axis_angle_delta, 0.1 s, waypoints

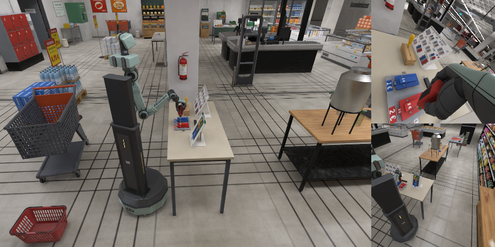R 389 -334 1092, 1 0 -100, 90 -44 1, 36, tips 20 27 149, 30 82 150, 7 83 150, -14 52 67. Base. Camera -1429 -1126 2133, 79 32 -52, 37 -93 0

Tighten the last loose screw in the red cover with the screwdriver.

position: -0.5 -0.2 0.0; rotation: -0.03 0.08 -1.00 3.3; gripper: 2.0; thumb: 0.1 3.1 -0.9; index: -0.1 -1.6 -0.5; middle: 0.0 -1.4 -0.5; ring: 0.0 0.0 0.0
base: 0.0 0.0 0.0
